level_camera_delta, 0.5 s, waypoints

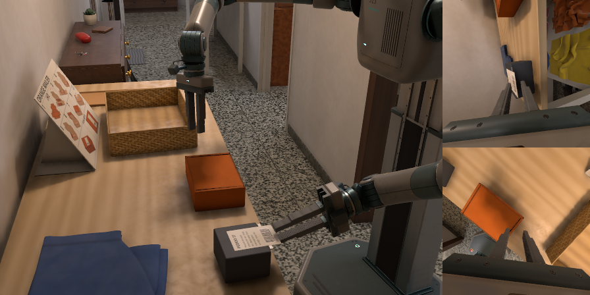R -76 626 1373, 3 99 -14, -65 12 75, 36. L 144 709 947, -92 31 -23, 30 95 8, 26. Base. Camera 788, 0 45 89, 100 0 0

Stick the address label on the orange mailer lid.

R500500500 L490500497 B500500500
